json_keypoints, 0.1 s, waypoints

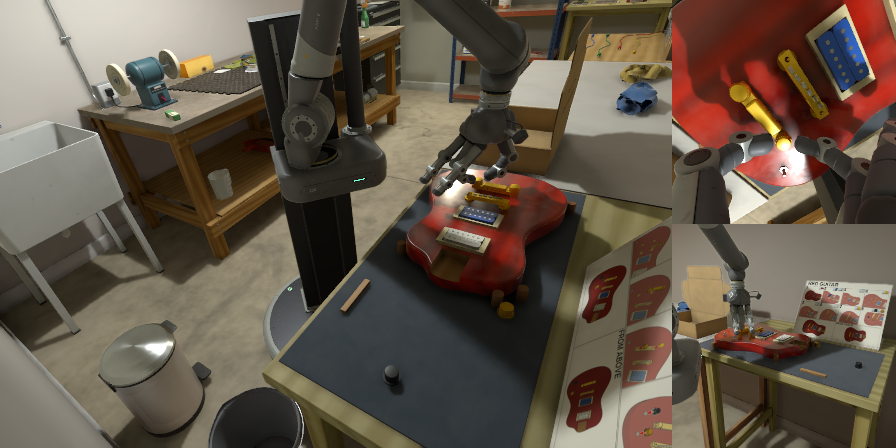R 318 342 930, 1 -7 -100, 4 -100 7, 25, tips 0 -25 158, 30 124 157, 0 23 160, -30 125 156. Base. Camera 995 -121 1386, -81 13 -58, 24 96 -11
{"arm": {"points": [316.9, 349.9, 1049.3, 317.4, 364.0, 928.0, 319.0, 319.5, 931.1], "thumb": [0.0, -24.8, 157.7], "index": [30.3, 124.5, 157.2], "middle": [0.0, 23.1, 159.8], "ring": [-30.3, 125.2, 156.3]}, "base": [0.0, 0.0, 0.000]}

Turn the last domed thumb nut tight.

{"arm": {"points": [316.0, 350.5, 1049.2, 312.8, 359.3, 928.2, 322.1, 324.4, 930.8], "thumb": [0.0, -20.8, 157.6], "index": [30.3, 124.5, 157.3], "middle": [0.0, 18.1, 159.8], "ring": [-30.3, 125.4, 156.1]}, "base": [0.0, 0.0, 0.001]}
